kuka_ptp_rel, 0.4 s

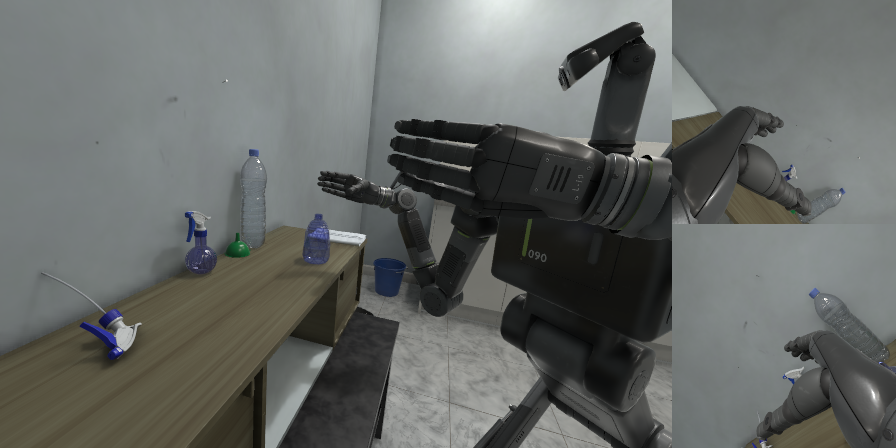R joints 0 13 77 139 70 -61 57, 291 -502 279, 94 32 7, 30 -93 23, 96, tips 15 -12 123, 21 106 124, 4 106 125, -13 107 122, -28 104 102. L joints 48 14 -7 127 60 -65 88, 439 32 395, -3 -100 8, -100 2 -9, 96, tips 15 12 123, 21 -106 124, 4 -106 125, -13 -107 122, -28 -104 102. Torso joints 260. Camera 711 301 385, -46 -86 -24, -89 45 7

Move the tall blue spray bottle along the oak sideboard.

R: PTP_REL {A1 -5.06, A2 -3.09, A3 4.83, A4 1.36, A5 -6.87, A6 -3.81, A7 2.50}
L: PTP_REL {A1 -4.36, A2 -0.79, A3 -13.93, A4 -2.38, A5 -15.82, A6 5.73, A7 2.09}
